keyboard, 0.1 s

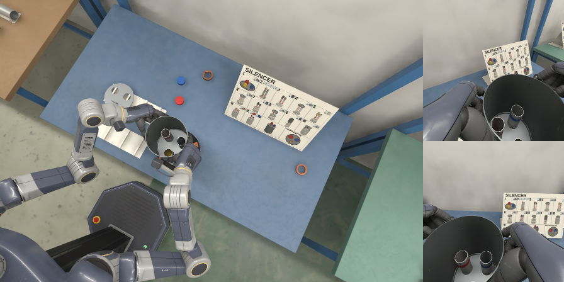R -109 921 145, -42 83 37, 68 3 73, 68, tips 7 -9 123, 14 104 124, 6 44 66, -10 41 61, -21 40 55. L -186 926 216, 42 81 -42, -66 -4 -75, 69, tips 6 11 123, 12 -103 124, 7 -45 64, -10 -42 58, -22 -41 53. Base. Camera 1260, 1 98 18, 100 -1 0

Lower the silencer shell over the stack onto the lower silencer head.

R> f3 x16 middle 0 1 -1 L> f3 x15 thumb 0 -2 1 index 0 2 0 middle 0 -1 -1
